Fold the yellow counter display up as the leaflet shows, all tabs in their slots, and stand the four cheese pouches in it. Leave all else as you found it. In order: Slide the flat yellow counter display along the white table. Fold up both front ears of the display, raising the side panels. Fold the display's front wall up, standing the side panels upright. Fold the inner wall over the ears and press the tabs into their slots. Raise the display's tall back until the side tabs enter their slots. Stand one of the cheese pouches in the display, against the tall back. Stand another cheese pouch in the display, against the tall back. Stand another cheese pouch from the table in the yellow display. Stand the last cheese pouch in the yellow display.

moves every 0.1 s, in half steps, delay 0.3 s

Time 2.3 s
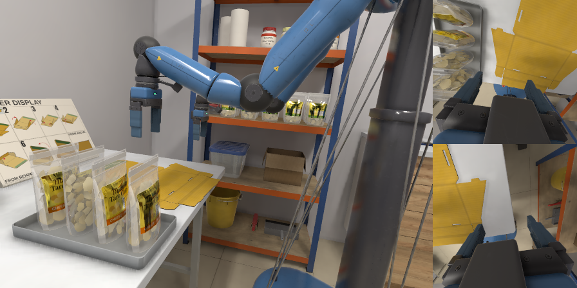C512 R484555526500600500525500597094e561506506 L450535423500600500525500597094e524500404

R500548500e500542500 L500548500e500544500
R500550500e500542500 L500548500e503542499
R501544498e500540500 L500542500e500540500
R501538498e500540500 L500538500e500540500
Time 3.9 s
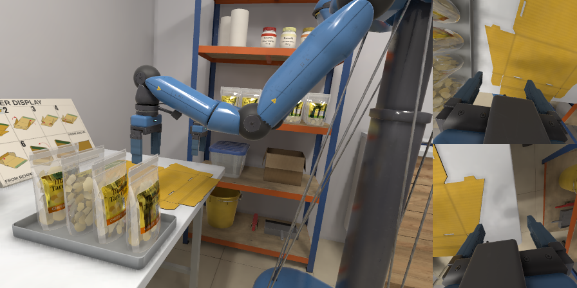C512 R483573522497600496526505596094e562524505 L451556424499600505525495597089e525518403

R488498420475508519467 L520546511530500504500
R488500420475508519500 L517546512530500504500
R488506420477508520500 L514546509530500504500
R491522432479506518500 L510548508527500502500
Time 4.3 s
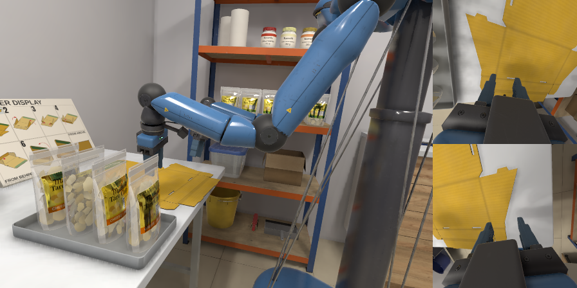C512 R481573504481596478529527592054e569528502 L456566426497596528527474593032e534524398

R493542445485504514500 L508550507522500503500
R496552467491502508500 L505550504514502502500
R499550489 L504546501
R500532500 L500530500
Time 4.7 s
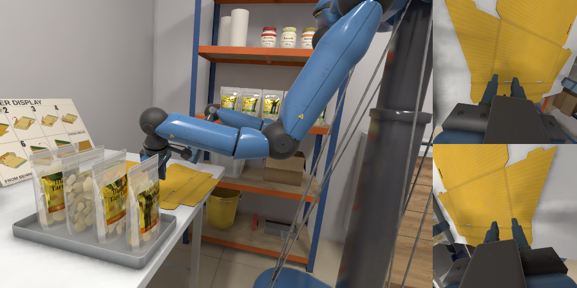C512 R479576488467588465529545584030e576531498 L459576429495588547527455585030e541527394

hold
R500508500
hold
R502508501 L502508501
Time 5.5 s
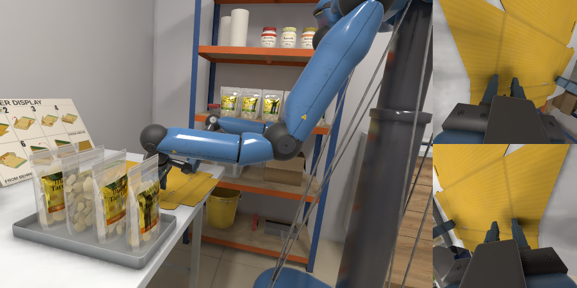C512 R479583485464586463528548583029e578531498 L459583429494586551529452583030e542528393

R556510533501494498500 L572510532501494498500
R555510531501494496500 L568508531501494498500
R555510531501494496500 L566508530501496496500
R553508530501494498500 L564508530501496496500
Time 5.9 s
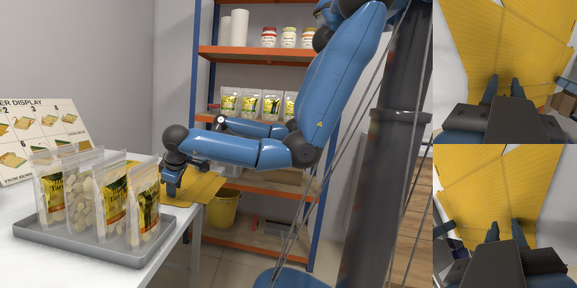C512 R489583491465585461524549584029e586533498 L472583434491586551525453584030e555532393

R537508521501496498500 L546508521
R518508508 L522506509
R506508502 L507506504
hold
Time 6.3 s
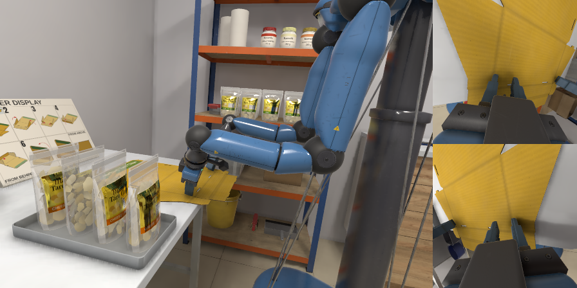C512 R499583498467585460521548585029e594534497 L485583440490586550522453585030e568534392

R502506501499500497507 L503506503503498499506
R508490503489502503500 L508490496514496496500
R515470507475504506500 L512468489527496494500
R528470516467506510500 L516466476533494496500
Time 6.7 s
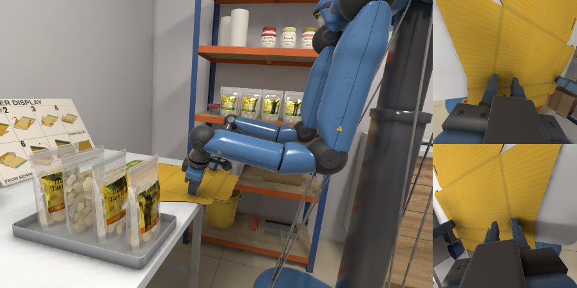C512 R501584498467586460521548585029e596534497 L486583440490586550521452585030e570534392

R539480521467506512500 L523480461535494497500
R544492525468506513500 L528492454535494495500
R544496525468506513500 L528498453535492495500
R542500526467506512500 L526500454534494494500
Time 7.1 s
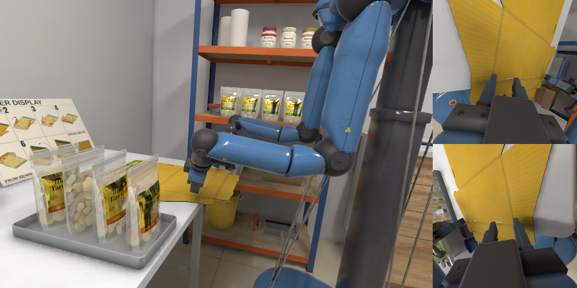C512 R505579501461574446520565574036e599535497 L489578436490574566517436575036e574535391

R544500527467506512500 L526500454534494494500
R544500527467506510500 L524500453533494496500
R544498527467506510500 L525500451535494497500
R543500529469506511500 L526500452535494495500
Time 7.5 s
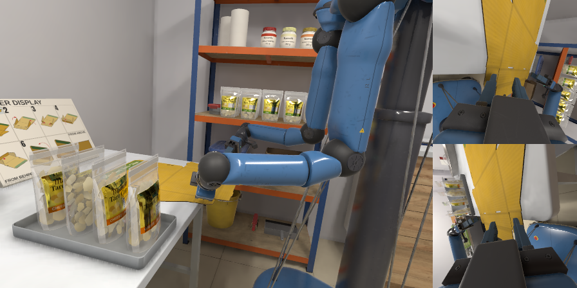C512 R515578506452554431516583554036e603535495 L495578426489555583510418556036e580535391

R542504526469506511500 L526502454534494494500
R530518516467506512500 L520516466533494496500
R515534505467504512500 L514532484534494494500
R501540492469504511500 L505540504534494494500
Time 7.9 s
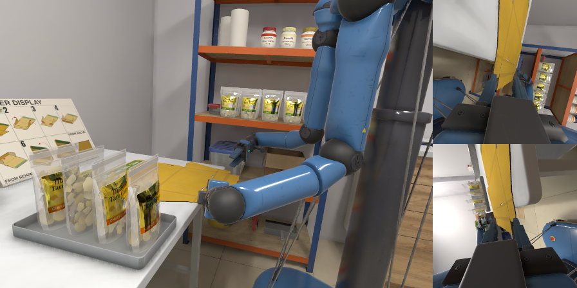C512 R523578512445535424511593534036e603535496 L500577416486534593506407535036e579535392

R489538484472506510500 L496542520531494496500
R490528486479504506500 L496530518520498496500
L498512506507500498500
hold
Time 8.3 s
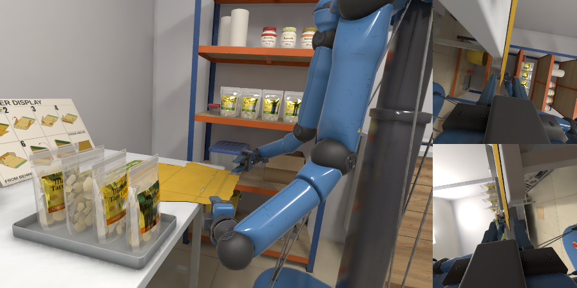C512 R527585513439506421502600506036e598534503 L503584413481506598501400506036e573535388

L502500501
R500500500
hold
R496500494 L499500508
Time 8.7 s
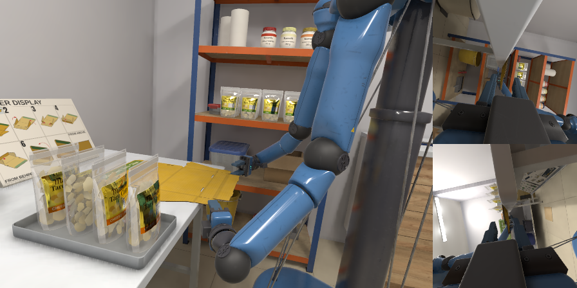C512 R526587512438500422500600500036e595533508 L502587414480500598500400500036e567534386

R484500478 L499500529
R472500463 L497500547
R468500456 L492500556
R473500461 L490498549500498500500
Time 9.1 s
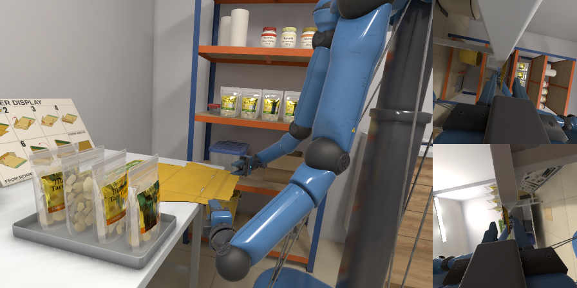C512 R525587511438500422500600500036e595533508 L502587416480500598500400500036e567534386

R485498480 L496500526
R496500494 L500500506
R500500500
R500500500500500500464 L500500500500500500464
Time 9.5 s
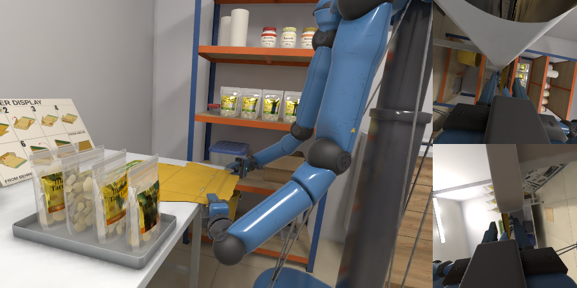C512 R519587502438500421500600500036e595534504 L501587427480500598500400500036e570534388

hold
hold
hold
hold
hold
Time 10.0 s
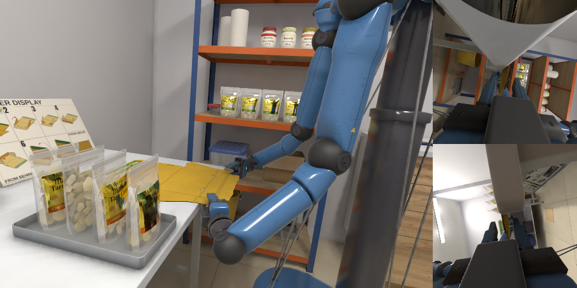C512 R519587502438500421500600500036e595534504 L501587427480500598500400500036e570534389

hold
hold
hold
hold
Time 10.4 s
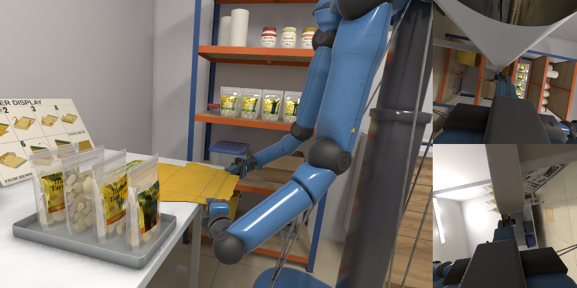C512 R519587502438500421500600500002e595534504 L501587427480500598500400500002e570534389

R500496500516500497500 L500496500484500503500
R500494500532500494500 L500494500470500507500
R501492498537500491500 L500492500465500510500
R501494498537500491500 L500492500463500509500
R501494498536500493500 L499494502463500509500
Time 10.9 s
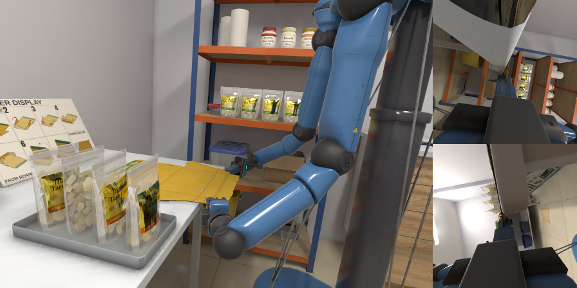C512 R519587502438508422502600509002e597534502 L501587427480508598502400509002e573535389

R498494499536500493500 L501494503463500509500
R499494497537500491500 L501494503463500511500
R499494497539500492500 L501494503463500511500
R499496496538500494500 L501494504463500509500
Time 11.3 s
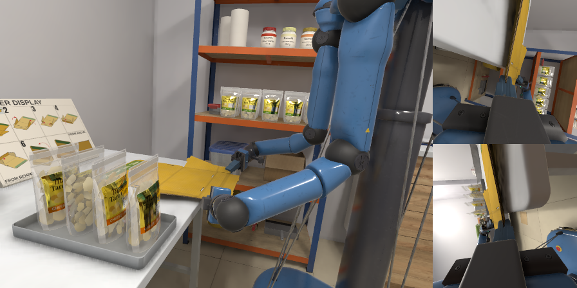C512 R519585502439530426508594532002e605535493 L501585427479530593507406532002e583534393

R499496496536500493500 L501496504463500509500
R499496496537500491500 L501496504463500509500
R499496496537500491500 L501496504463502509500
R499496496537498491500 L503496505463502509500
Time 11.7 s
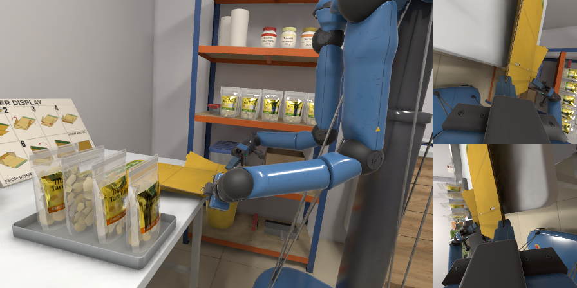C512 R518584501442556440514579560002e612534487 L501584428475556579514421560002e592533393

R499498496537498491500 L503496505463500509500
R500500494537500491500 L501496504463500509500
R500500494537500491500 L500496506463502509500
R500500494537498491500 L502498507464502507500
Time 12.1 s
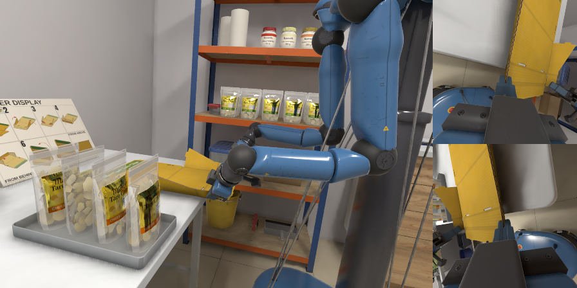C512 R518583501446572456519561577002e618533486 L501583429471572563518439577002e598532390

R498502493537498491500 L502498507464502507500
R498502493537500491500 L502500507464502507500
R498502493535500490500 L502500507464502507500
R497504495535498490500 L502500507464502507500
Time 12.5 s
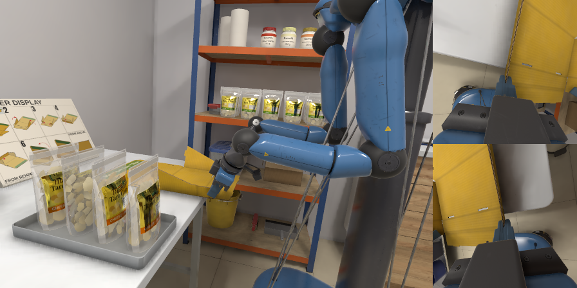C512 R518582499452586482522532592002e623532489 L502582430465586537521468592002e599532384

R497504495537498491500 L500498506464502507500
R500504494537500489500 L500498506464502507500
R500504494537500489500 L502500507462502506500
R499506496537500491500 L502502507462502506500
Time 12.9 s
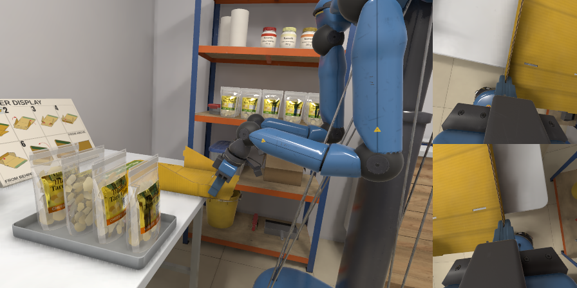C512 R518582498458590506523504597002e623533494 L502582431459590513522496597002e593532380

R499506496532498492500 L503502505466502506500
R499506497521498494500 L501500503480500504500
R500504500
hold
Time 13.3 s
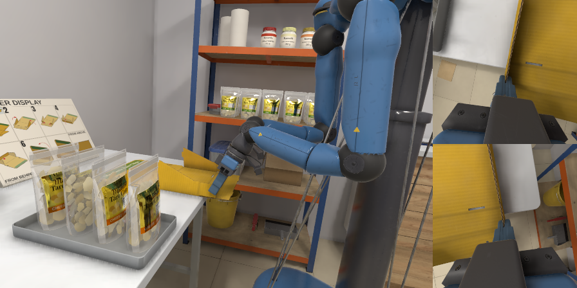C512 R517582496463588529523478595002e617534498 L502582433454588490522522595002e585534381

hold
R502504501487506502500 L500500500513494498500
R502504501474512508500 L500500500527488496500
R500504500470518509500 L500500500531484496500
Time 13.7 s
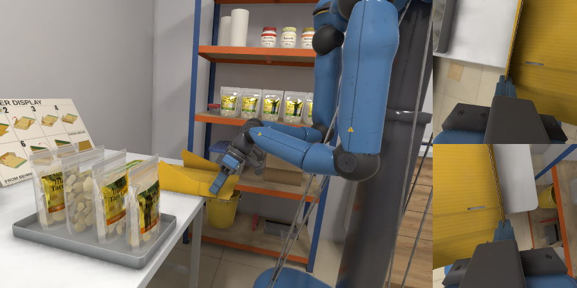C512 R517582496465586537522469593002e614534498 L502582433452586483522530593002e583534383

R501504498470520507500 L501500503529480495500
R499504497472522508500 L499498504527478494500
R499504496473524506500 L498498506525476494500
R497502495473526504500 L498498506523474493500
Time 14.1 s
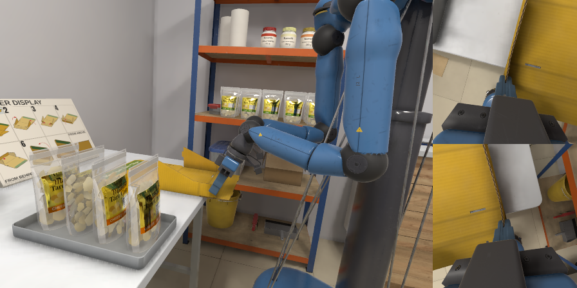C512 R517582496462589524533488594002e617534498 L503582433456590496513511598002e586534381

R497502495474526502500 L498496506521474492500
R497502495475526500500 L498496506521474492500
R496500494475528500500 L498496506522472490500
R496500494475530498500 L496494507520470490500
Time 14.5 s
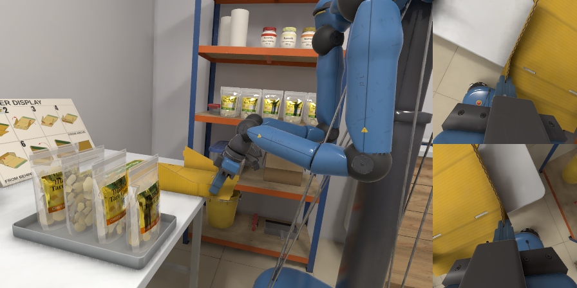C512 R516581495461591513549508587002e619533497 L502582434460591506495491599002e588533381

R493498496476530496500 L496494507516470489500
R493498496477530494500 L494494506515472488500
R493498496477528492500 L494494506515472486500
R491498495480530491500 L494492506515470486500
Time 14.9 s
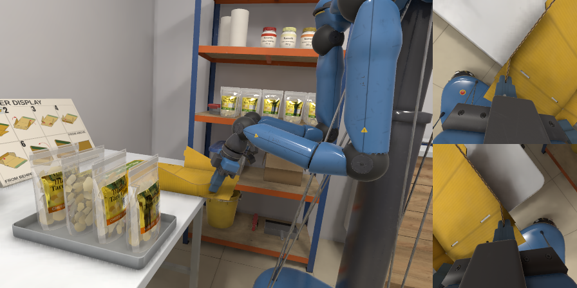C512 R515580494462592505566523571002e617534496 L502581436465593513472477593002e588534382

R491498495480530489500 L494492506513470485500
R491496497480530489500 L492494506511470485500
R490496499481530487500 L489492507510470482500
R488496498482530485500 L489492507508470482500
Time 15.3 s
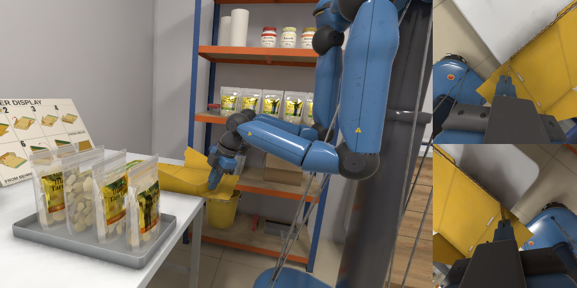C512 R513579493467594499581529551002e613534495 L500579437472595517450471581002e584534385

R488498498484530486500 L489494507508470484500
R488498498484530484500 L488494504506470483500
R487498500485530482500 L488494504506470481500
R487498500487530483500 L486494504504470480500
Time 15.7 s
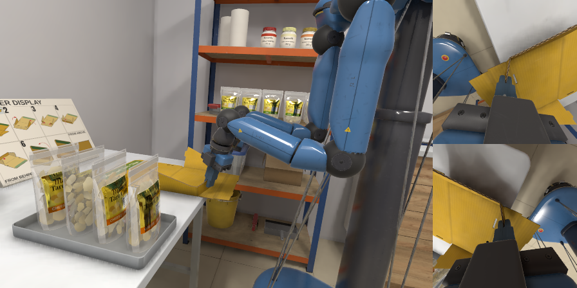C512 R511578493474596493593527527002e606535495 L498578439481597518429474565002e579535389

R487498502487530483500 L485496506502470480500
R487500502487530481500 L486496504500470481500
R486500504490530480500 L488496504500470481500
R486502504490528480500 L486498504500470481500
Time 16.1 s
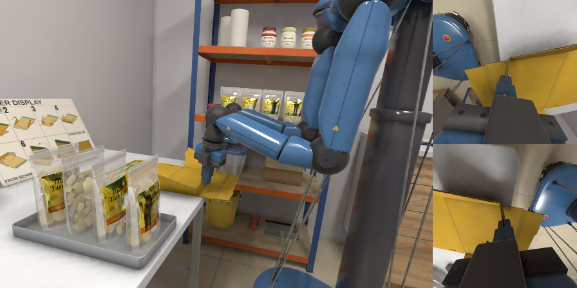C512 R508577493484598488599517502002e597534495 L496577440492598519413484546002e572535393

R486502504492528480500 L484498503498470480500
R486502504492530480500 L484500503498470480500
R489504503493526483500 L487500502497474482500
R498504499499504497500 L497500501501496498500
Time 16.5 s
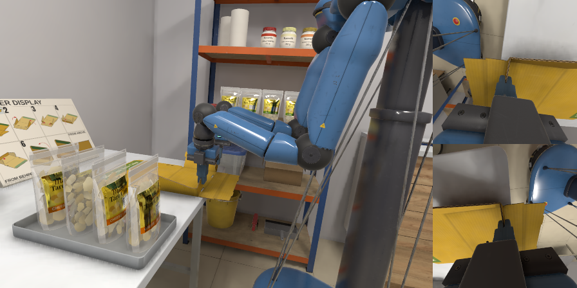C512 R505576494495598483598501479002e587533496 L493576440503598518403499525002e563534396

R509502497502480513500 L509498499503518516500
R516502495504470520500 L516498497505528523500
R518504496504470520500 L516500497505530523500
R516504497504470520500 L514500496506530521500
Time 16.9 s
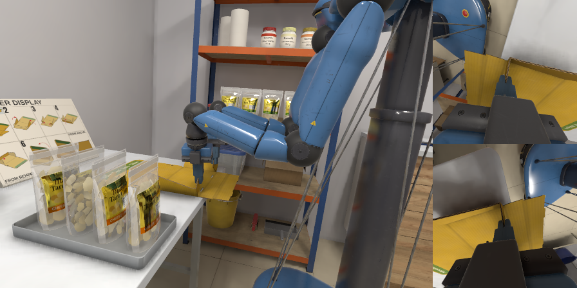C512 R503576494501598481594493467002e582532497 L491576441510598517401507513002e557532399

R515504499504468520500 L512502496506530521500
R515506499504468520500 L513502494504530520500
R515506499504470520500 L513502494504530520500
R517506499504470520500 L513504492506528521500
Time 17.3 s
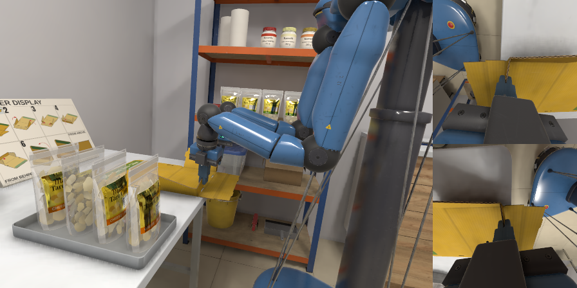C512 R507576494487598483599511492002e591534496 L494576440496598521408488538002e567534395

R516506501504470520500 L513504492506530521500
R516508503504470520500 L511504491504530520500
R514508502504472518528 L509504492504528520528
R508506501503482511500 L506502496503516511500
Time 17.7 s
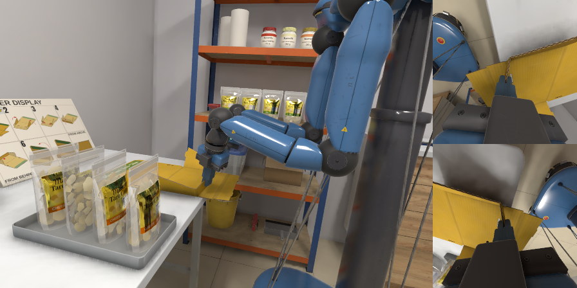C512 R510577494475595483595527516002e602535495 L497577438486595527422473556002e576535390

hold
L500500500500500500500
hold
L500500500
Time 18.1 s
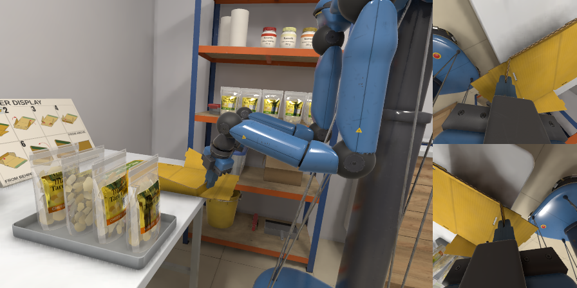C512 R512577494467592480587538532002e610534494 L499578437480593532436463567007e583534387

hold
hold
R508472509503492497500 L508472488503510505500
R510446516508482494540 L512450477505518510500
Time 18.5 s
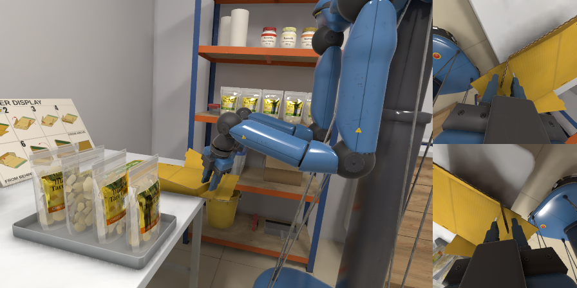C512 R512578494468593480587537532030e610534494 L499578437480593532436463567030e584534387

R498446518511474493540 L514462469508524513500
R483462520513470492540 L514488465510530516500
R468478519514468490540 L511508466509532518500
R462488519514468490540 L508520469511532518500
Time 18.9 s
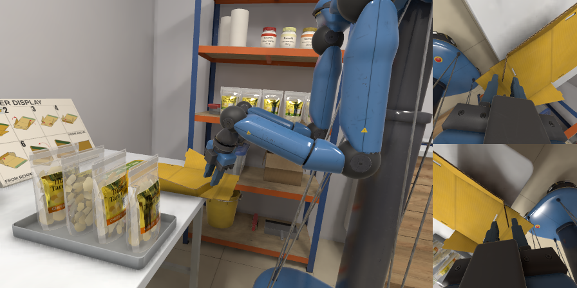C512 R514571496472594481585534541030e608535494 L501571434479591537444458572030e586534387

R458490518513468492536 L508526469511532518500
R459492516513468492500 L510526470509532518491
R460492518516468490500 L510526470509532518500
R460494518516468490500 L509528472509532518500
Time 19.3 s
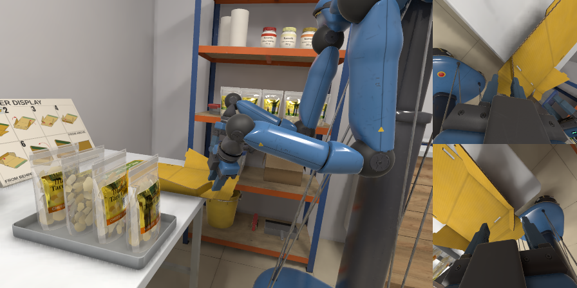C512 R508566500481597485576524560072e594534496 L503573427477585548466447578030e595533388

R458498518513468492500 L509534480509532518500
R459506516513468492500 L507538485509532518500
R464518513515468492500 L506540494509530518500
R472528510515468492500 L506540502511530518500
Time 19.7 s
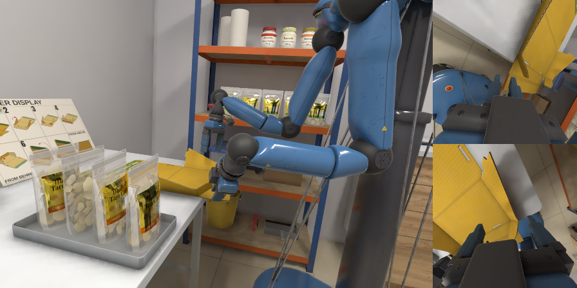C512 R498565505492599493557510581094e579531498 L505580420480577561497438578021e597532392

R481536506513468492500 L504542506511532518500
R487544502513470492500 L504540508509532518500
R487562500510480495500 L506540513509532518500
R488576498504492499500 L510538522509530518500
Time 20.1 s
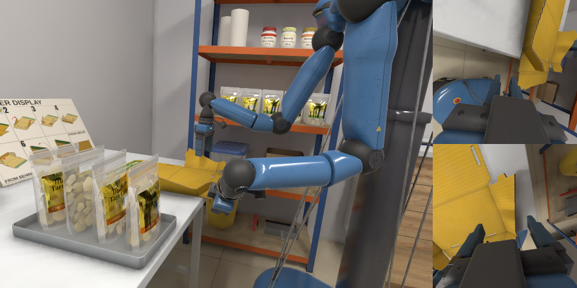C512 R491569507499600502538499592094e569528498 L506587419484570570520433572021e593533394

R492572497500498500500 L514530553505518510500
R496554499 L520522578
R499532502 L517512556
hold
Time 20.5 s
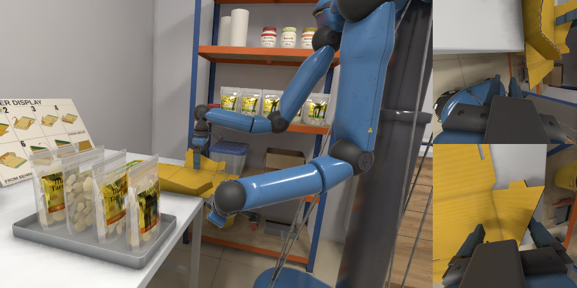C512 R488584507503600509523491597094e566527497 L508597424494562578547433558021e586534393

hold
L494500500500500500500
L496500501
hold
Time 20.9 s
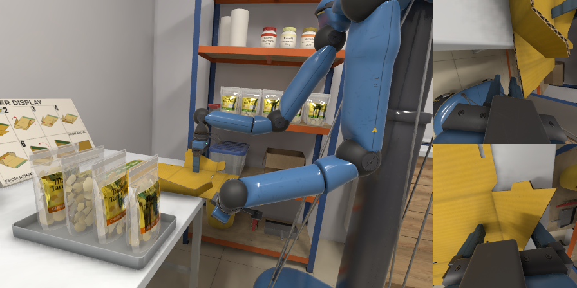C512 R487586507501600505523495597093e565526498 L511599433494562578548433557021e588534391

hold
hold
L493502502
L491502501
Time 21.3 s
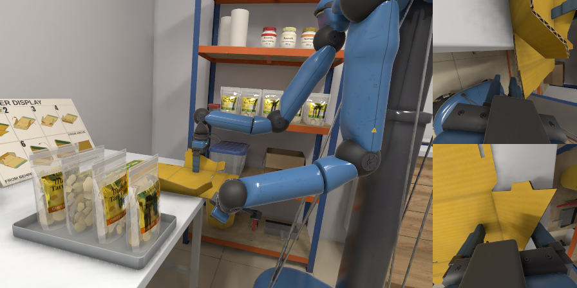C512 R487586507501600504522495597093e565526498 L511599433494562578548433557021e588534391

L491502501
hold
hold
L496496501498500499503
R504528501 L491464501
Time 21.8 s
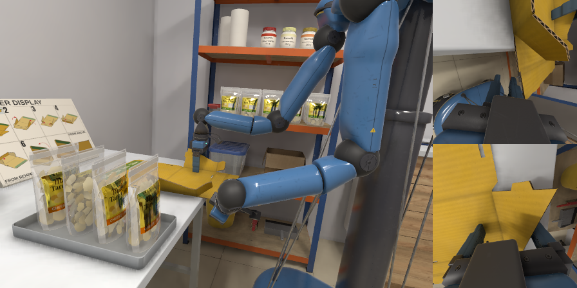C512 R487586507501600504522496597093e565526498 L510599433494562578548433557021e588534391

R502530501 L487432502501500498505
L484436503
L484456503502502501530
L484466503501502503500
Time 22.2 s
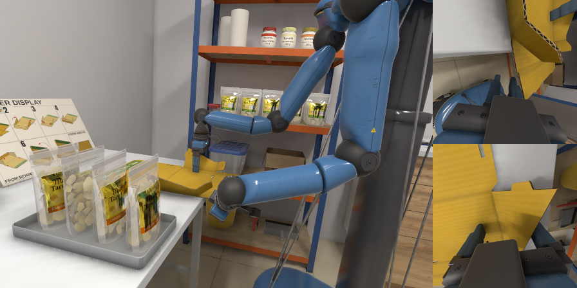C512 R487586507501600505522495597092e565526498 L510596433494563578548434557020e588534391

R502530501509500497490 L482468503499502502537
R497530497507490498500 L472474497493500508500
R492532491507480498478 L463480492489500513521
R494532487506476496500 L459484491492500512500
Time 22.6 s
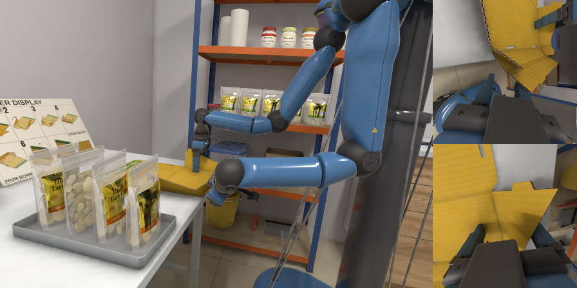C512 R487586507501600504522495597092e565526498 L507584433494562578549434557050e589534391

R497534491506474496474 L459486491496500507508
R500534494506474496500 L461488498499504502500
R501532498505474497485 L464488507503508499500
R502534494505474497500 L465490510505510497500
